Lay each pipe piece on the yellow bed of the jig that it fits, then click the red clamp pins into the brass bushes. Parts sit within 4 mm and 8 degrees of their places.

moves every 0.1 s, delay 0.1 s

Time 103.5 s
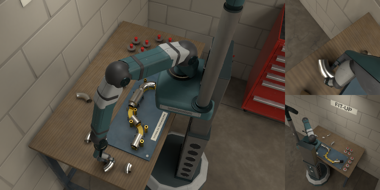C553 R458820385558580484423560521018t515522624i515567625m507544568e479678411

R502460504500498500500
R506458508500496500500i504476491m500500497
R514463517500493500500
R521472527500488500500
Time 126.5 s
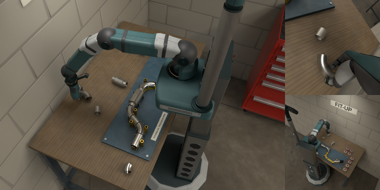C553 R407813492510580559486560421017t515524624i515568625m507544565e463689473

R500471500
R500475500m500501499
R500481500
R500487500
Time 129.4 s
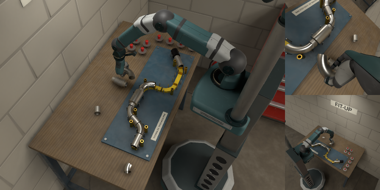C553 R476799522529580553461560430018t515524624i515568625m507545563e524679485

R497500499
hold
hold
hold
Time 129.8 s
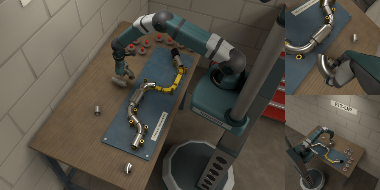C553 R475799522529580553461560430018t514524624i515568625m507545563e524679485

hold
R502500500500501500500
R506499499500504500500
R515499497500511500500
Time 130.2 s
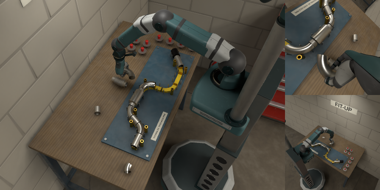C553 R476799522530580552460560431018t514524624i515568625m507545563e524678485

R525500495500519500500
R538500494500528500500
R547499493500535500500
R553499492500540500500
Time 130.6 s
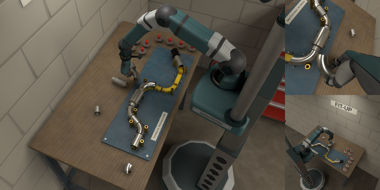C553 R491799519547580538437560451018t514524624i515568625m507545563e529670487

R554499492499541500500t504525492
R554500492499542499500
R553500492499542499500
R553500493500542500500
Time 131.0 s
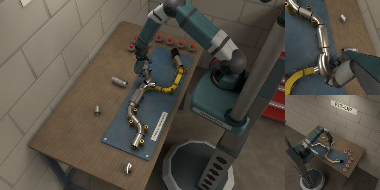C553 R514799514560580504420560494018t515524624i515568625m507545563e537661492

R553499493500542500500
R551499493500542500500
R548499494499540500500
R542501495499535499500
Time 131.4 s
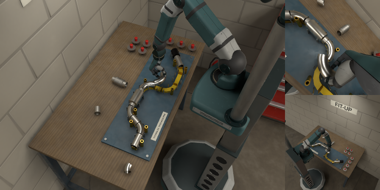C553 R535799510552580470431560540018t515524624i515568625m507545563e547655498

R536502495499530500500
R526506496500523500500
R518509497500516500500
R510512498500509500500
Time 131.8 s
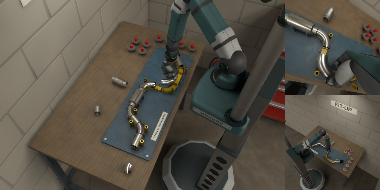C553 R546801508538580454449560562018t515524624i515568625m507545563e553655503

R505512499500504500500
R501508500
R500504500
hold
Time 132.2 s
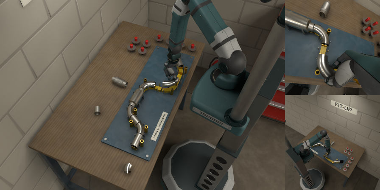C553 R547805507537580452451560563018t515524624i515568625m507545563e553658505

hold
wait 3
R500502500t501525492i504475491
R499505500500501500500
R498510500500502500500
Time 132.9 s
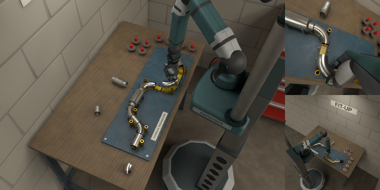C553 R547806507536580452452560564018t514524624i514568625m507545563e553659506

R498513499
R499516499500501500500
R499516500
R500514500
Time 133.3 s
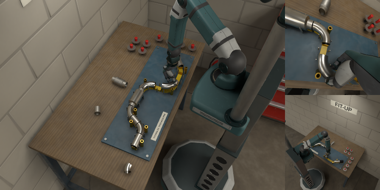C553 R546812507536580451453560564018t514524624i514568625m507545563e550665508

R500511500
R500507501
R500504501
hold
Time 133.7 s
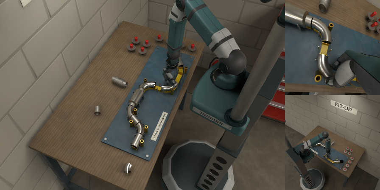C553 R546815507536580451453560564018t514524624i515568625m507545563e550668509

hold
Rt502520495i503481494
Rt501507499i501494499
Rt500499500i500501500
Rt500497500i500503500
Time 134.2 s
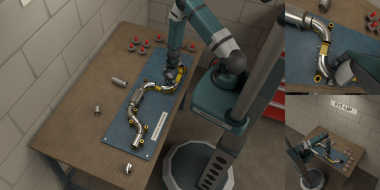C553 R546815508536580452453560564021t514521624i515570625m507545563e550668509

Rt500496500i500505500
Rt501495500i500506500m500499505
Rt501497500m500498507
Rt501499500m500498508
Rm500500506
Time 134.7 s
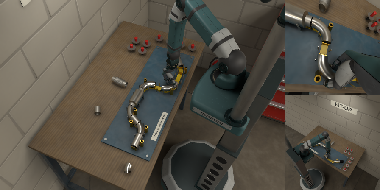C553 R546815508536580452453560564027t514517624i514576625m507543569e550668509

R499500501m500501505
Ri501500500
hold
hold
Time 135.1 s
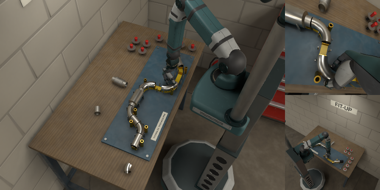C553 R546815508536580452453560564027t514517624i515576625m507544574e550668509

R500497500
R500491500
R500480500
R499471500
R496467499500502500500
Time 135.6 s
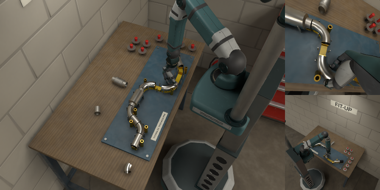C553 R546811508536580452453560564027t515517624i515576625m507544574e551665508

R491469496500505500500
R480479492499511500500
R468490487499516500500
R455497482499522500500
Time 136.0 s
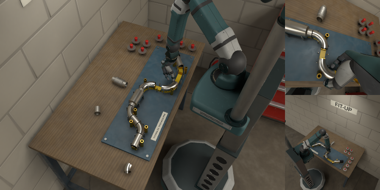C553 R540799505530580448460560569027t515517624i515576625m507544574e550654499

R447499479500527500500
R443500476500531500500
R441500475500533500500
R441500475500533500500
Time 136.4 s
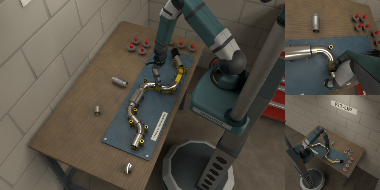C553 R517799496508580440489560579027t515517624i515576625m507544574e538655488

R441500474500534500500
R441500474500534500500
R442500474500534500500
R441500474500535500500
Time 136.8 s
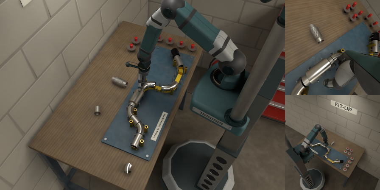C553 R491799485480580443527560575027t515517624i515576625m507544574e528659475

R441500473500536501500
R441500473501537501500
R442500473500537500500
R443499473500536500500
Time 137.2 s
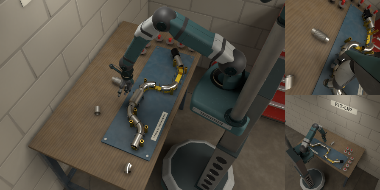C553 R469799476458580458557560556027t515517624i515576625m507544574e522664466

R446500475500534501500
R454502478500530501500
R462505482500525501500
R473511488500518501500
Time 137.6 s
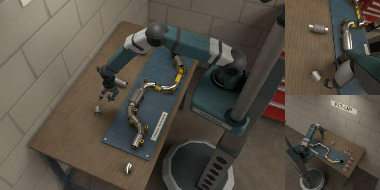C553 R444799466442580485578560520027t515517624i515576625m507544574e514679455

R482516492500512501500
R491518496500506500500
R496516498500503500500
R499511500
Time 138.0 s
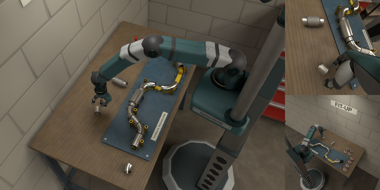C553 R437806463441580494580560508027t515517624i515576625m507544574e512689453

R500506500500500501500
hold
hold
hold
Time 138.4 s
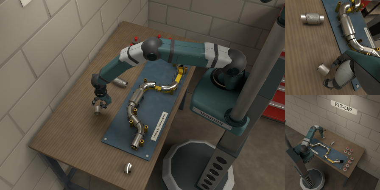C553 R437808463440580494579560508027t515517624i515576625m507544574e512690453

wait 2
R501502501t501499500i500502500
R503506501
R501512500500501500500
R498517499
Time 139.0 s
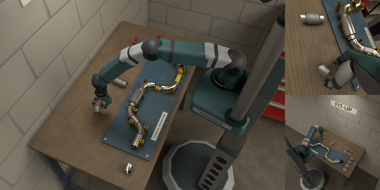C553 R438810463440580494579560508029t515517624i515577625m507544574e511692453

R497520499
R498521499
R498518500
R497514500
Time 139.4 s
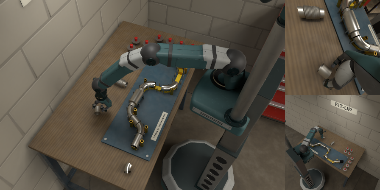C553 R437817463440580495580560507029t515517624i515577625m507544574e511698453

R497509500
R498505500
hold
hold
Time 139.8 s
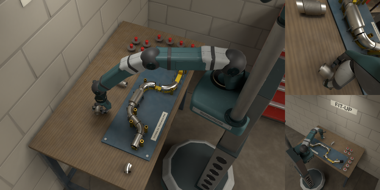C553 R436821463440580495580560507029t515517624i515576625m507544574e511704453

R499502500t500505500i500496501
R499503500
R500504500t500505500i500496500
R500503500t500504500i500495500
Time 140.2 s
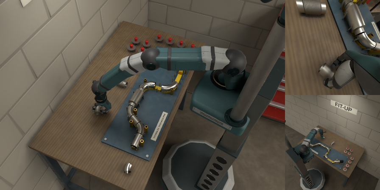C553 R436822463440580495580560507022t515520624i516572626m507544574e511705453

Rt500499500i500495500
Rt500501500i499500500
Rt501511498i501493498m500500499
R500501500t501522495i502484495m500500497
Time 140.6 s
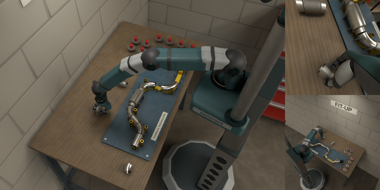C553 R436822463440580495580560507022t515519625i515568625m507544574e511705453

Rt502528492i503477492
Rm500500497
R500498500t502527492i503477492m500500497
R500492500m500500497
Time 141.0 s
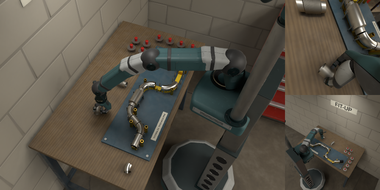C553 R436822463440580495579560507018t515522624i515567625m507544571e511705453

R500480500m500500497
R501468501m500500497
R504460502500499500500
R508458504500496500500m500500497
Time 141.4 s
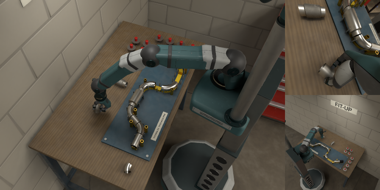C553 R436813463440580495579560507018t515523624i515568625m507544567e511693453

R518463509500492499500
R529473515500488499500
R541485522500483500500m500501498
R551494527500479500500
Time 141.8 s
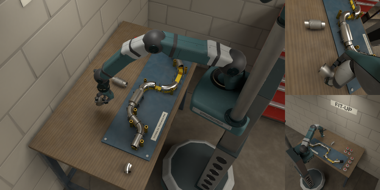C553 R445799467441580487578560518018t515523624i515568625m507544564e516674457

R557498530500478499500
R559500530500478499500
R560500530500478499500
R560500530500478499500
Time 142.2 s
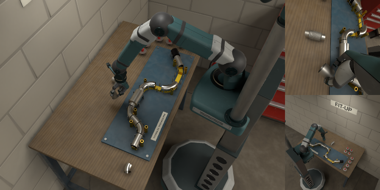C553 R469799478448580469568560541019t515523624i515568625m507545563e523663468

R560500530500479500500
R560500530500480500500
R559500530500481499500
R558500530500482499500
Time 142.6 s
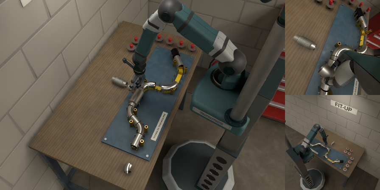C553 R491799489458580457555560558019t515523624i515568625m507545563e530658477

R557501528500484500500
R554500526500486500500
R547501522500488500500
R539503519500490500500
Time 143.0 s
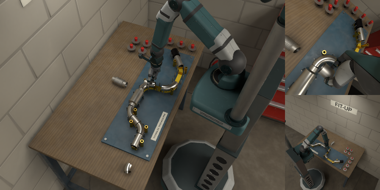C553 R518799501470580448539560570019t515523624i515568625m507545563e543654493

R528507514500493500500
R519511510500495499500
R510512505
R504511502500499500500
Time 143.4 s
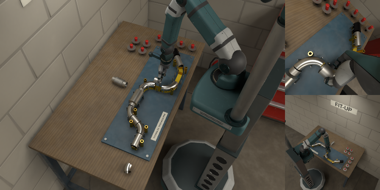C553 R529802507476580445532560573019t515523624i515568625m507545563e547657500

R501507501
R501504500
hold
Rt501526492
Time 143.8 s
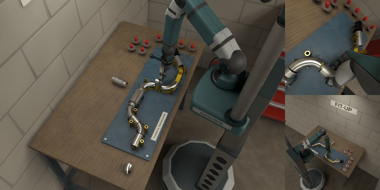C553 R529805507476580445532560573019t515523624i515568625m507545563e547659501

hold
hold
hold
R499502500
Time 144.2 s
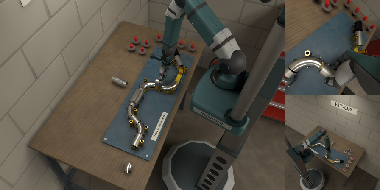C553 R529805507476580445532560573018t514523624i515568625m507545563e547659501

R499505500
R499510501
R500513501500501500500
R500515501
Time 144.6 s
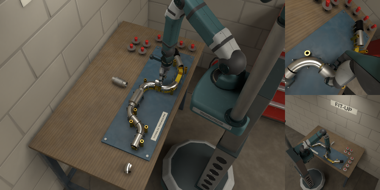C553 R529808507476580445532560573018t514523624i515568625m507545563e546662502

R500516500
R500515500
R500512500
R500507500
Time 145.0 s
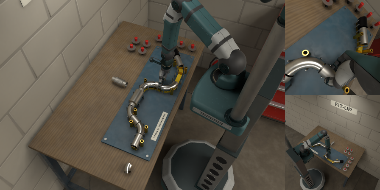C553 R529813507475580445533560573018t514523624i515568625m507545563e544667504

R500503500
R500501500
hold
hold
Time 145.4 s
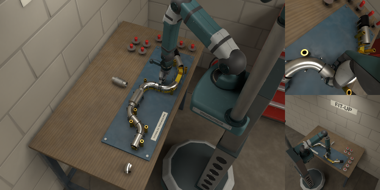C553 R529815507475580445533560573019t514523624i515568625m507545563e544669504

Rt501514497i502488497
Rt500501500i500500501
R500501501t500498500i500502500
R501501502t500496500i500504500
Rt500496500i500506500m500499503
Rt501497500m500499506
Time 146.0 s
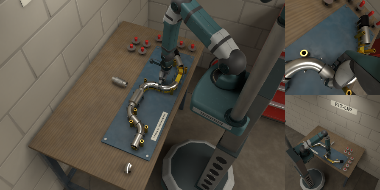C553 R529816508475580445533560573025t514518624i515572625m507545563e544669505

hold
Rt501500500m499500506
R500499500t501496500i501506500m499500506
R500496500t500494500i500507500
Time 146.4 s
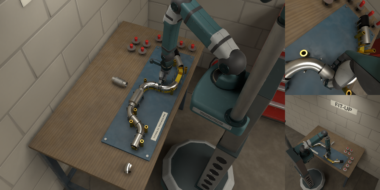C553 R529815508475580445533560573028t515517624i515576625m506544571e544669505

R500490500t500495500i500506500m500500503
R500478500i500503500
R499468500
R493466501
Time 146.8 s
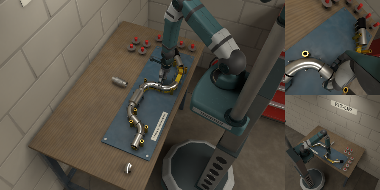C553 R529809508475580445533560573036t515512624i515582625m506544574e545665503

R486470503
R472481506
R458492510
R444499512
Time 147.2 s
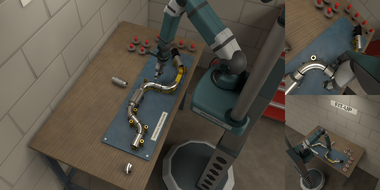C553 R521799509475580445533560573036t515512624i515582625m506544574e547655497

R436500514500501500500
R432500515500502500500
R432500515500503500500
R435500515500503500500
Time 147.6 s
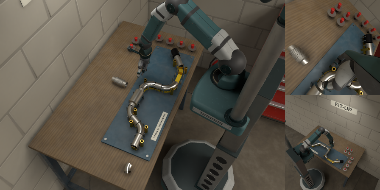C553 R494799515475580445534560572036t515512624i515582625m506544574e537662494

R440500514501504501500
R449500511501504501500
R460502509501503501500
R473506506500502501500
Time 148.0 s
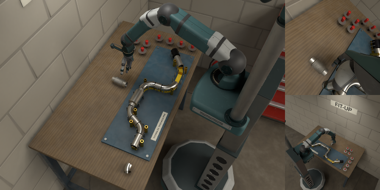C553 R471799520472580447538560570036t515512624i515582625m506544574e529675491

R484510504500502500500
R492512502
R497512501
R499508501
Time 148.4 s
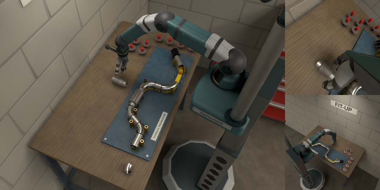C553 R465804522471580447540560569036t515512624i515582625m506544574e526685491

R500505500
hold
hold
hold
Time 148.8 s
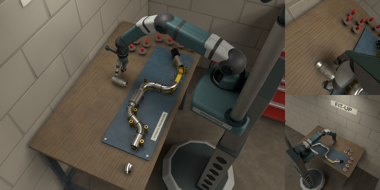C553 R465805522471580447539560569036t515512624i515582625m506544574e526686491

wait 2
R502503502500501500500
R503507502500502500500
R502514500500502500500
R501520498500502500500
